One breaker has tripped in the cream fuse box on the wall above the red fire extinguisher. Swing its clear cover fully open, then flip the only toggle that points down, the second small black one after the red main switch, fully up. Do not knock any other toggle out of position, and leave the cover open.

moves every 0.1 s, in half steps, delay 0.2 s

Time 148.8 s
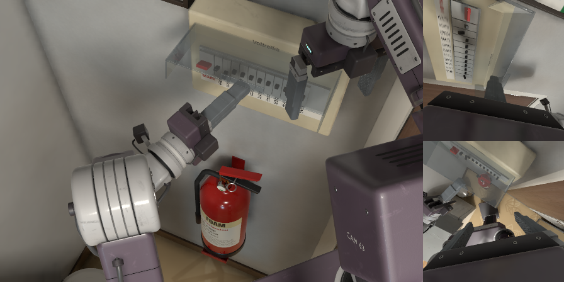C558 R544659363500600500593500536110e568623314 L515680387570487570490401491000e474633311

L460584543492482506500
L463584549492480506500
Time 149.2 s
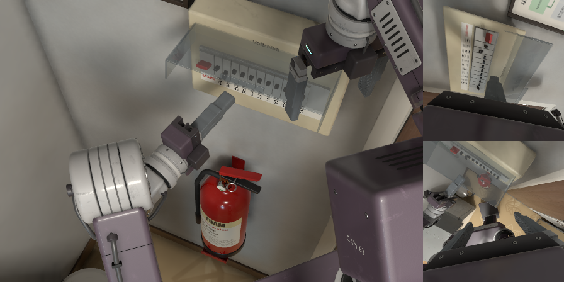C558 R544659363500600500593500536110e568623314 L508696393563491578494400493000e470641322

L497550553495488503500
L508532550
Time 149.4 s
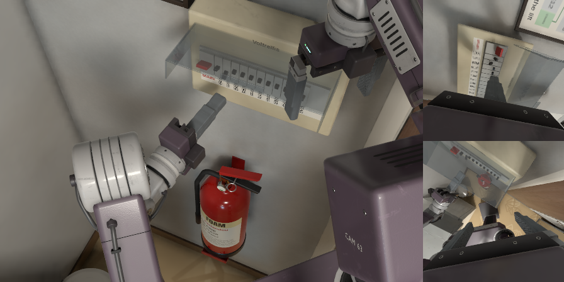C558 R544659363500600500593500536110e568623314 L504704399558493582496400495000e469647328

L514514544498496501500
L515504534
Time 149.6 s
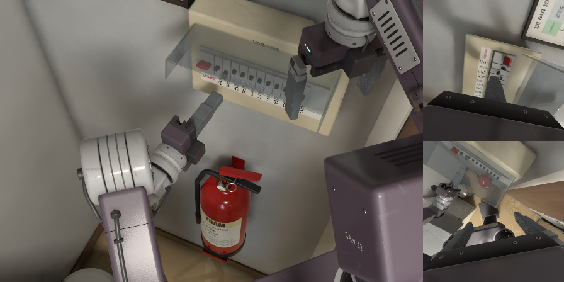C558 R544659363500600500593500536110e568623314 L503709404555495584497400496000e470652332

L512494522
L508486515
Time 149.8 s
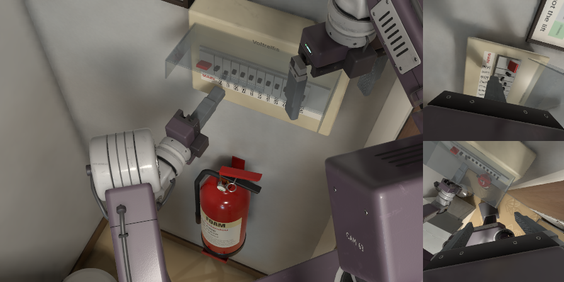C558 R544659363500600500593500536110e568623314 L505712410554496584497400496000e472655334

L505480506
L502478499
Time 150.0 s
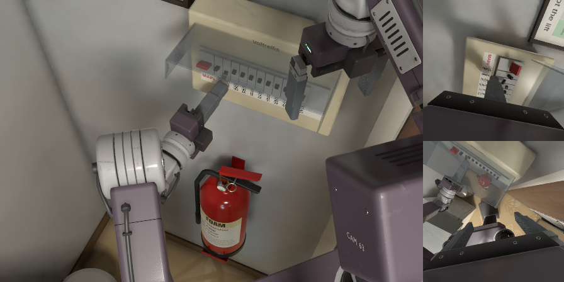C558 R544659363500600500593500536110e568623314 L506713414553496585498400497000e473655335

L501476496
L501474498
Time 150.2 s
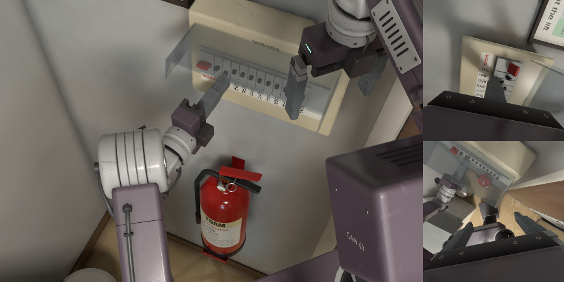C558 R544659363500600500593500536110e568623314 L507711415553496585498400497000e474654334

L502478501
hold
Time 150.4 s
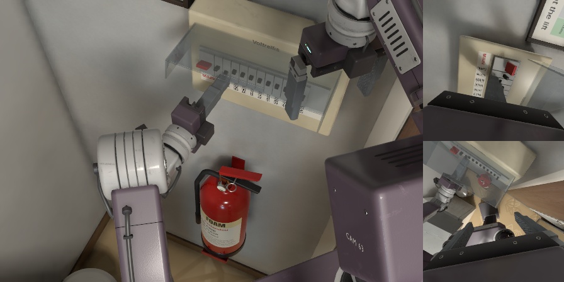C558 R544659363500600500593500536110e568623314 L507709414553497585498400498000e474652333

hold
hold
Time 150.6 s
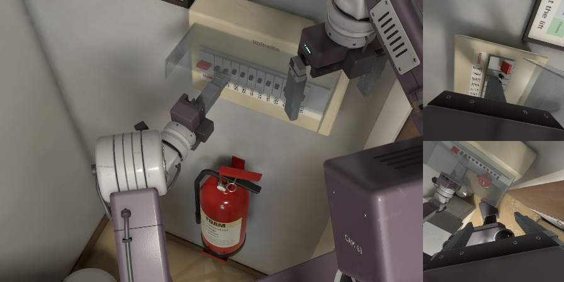C558 R544659363500600500593500536110e568623314 L507707414553497585498400497000e475650331

L496504484
L489508467500502500500
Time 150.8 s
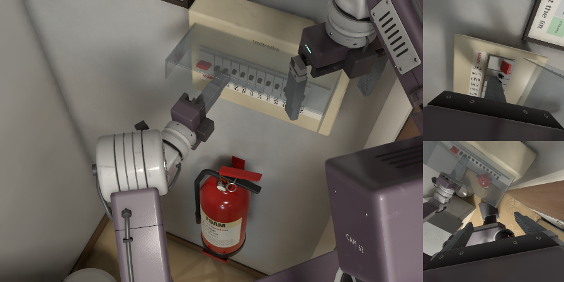C558 R544659363500600500593500536110e568623314 L507706415553497585498400497000e475650331

L480508446502506499500
L472508431505510497540
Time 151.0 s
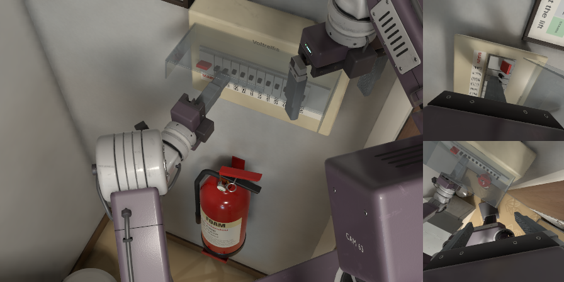C558 R544659363500600500593500536110e568623314 L507707414553496585498400497000e474650331

L465508419507518496540
L464508416508524494540
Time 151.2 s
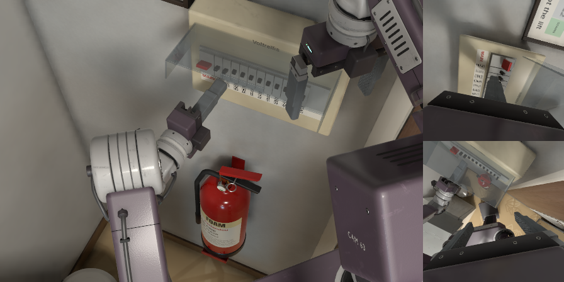C558 R544659363500600500593500536110e568623314 L505708409554496584498400497000e472650331

L468506424509524492540
L476506439508520494540
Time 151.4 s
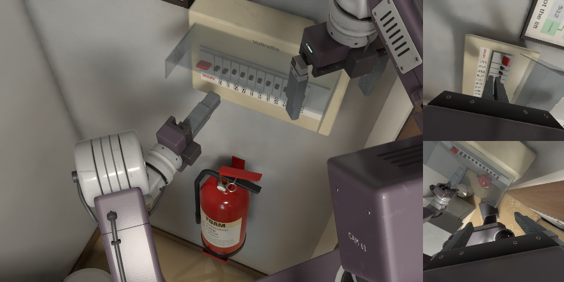C558 R544659363500600500593500536110e568623314 L502709403557494582497400495005e466652330

L486504456506516495540
L492502471503510497530
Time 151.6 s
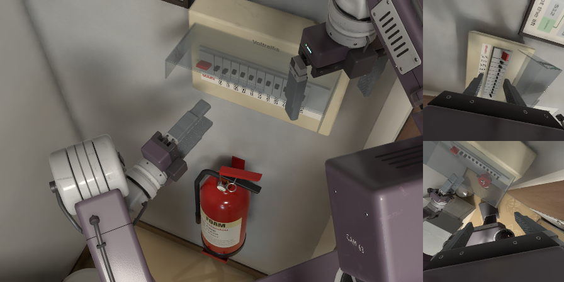C558 R544659363500600500593500536110e568623314 L497710393565490576493401492061e458654330

L498500485
hold
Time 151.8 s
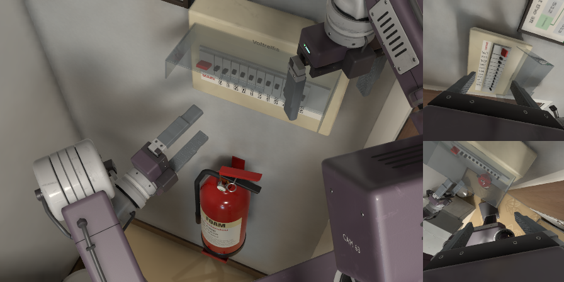C558 R544659363500600500593500536110e568623314 L495710388568487572491401491101e454657329

hold
hold
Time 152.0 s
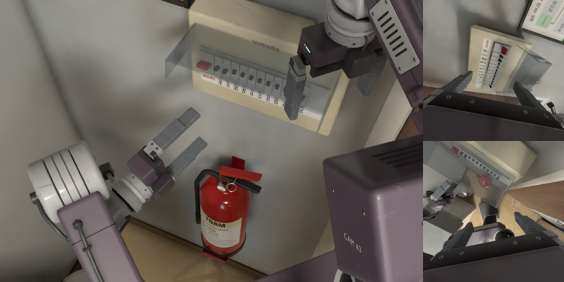C558 R544659363500600500593500536110e568623314 L495711386569486571490401491110e452657329

hold
hold
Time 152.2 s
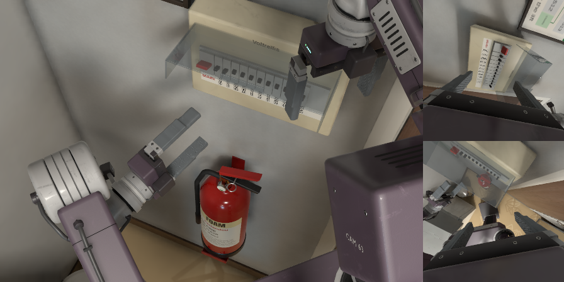C558 R544659363500600500593500536110e568623314 L495711386570486570490401491110e452657329

hold
hold
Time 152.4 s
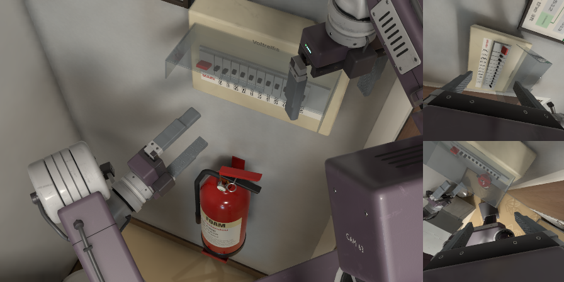C558 R544659363500600500593500536110e568623314 L495711386570486570490401491110e452657329

hold
hold
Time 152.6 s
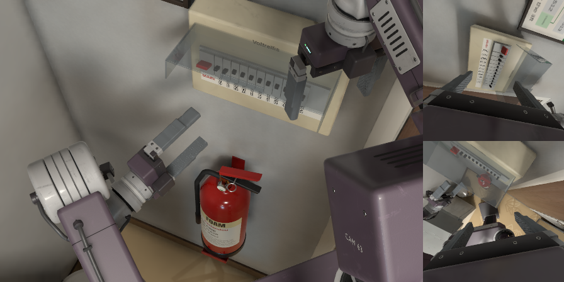C558 R544659363500600500593500536110e568623314 L495711386570486570490401491110e452657329

hold
hold
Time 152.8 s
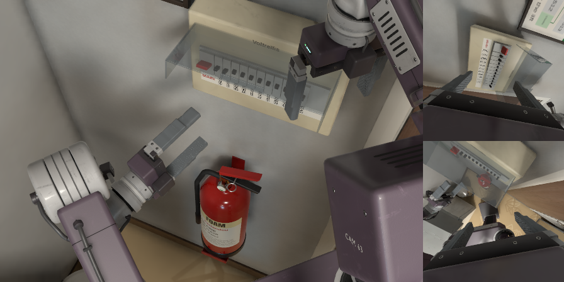C558 R544659363500600500593500536110e568623314 L495711386570486570490401490110e452657329

done
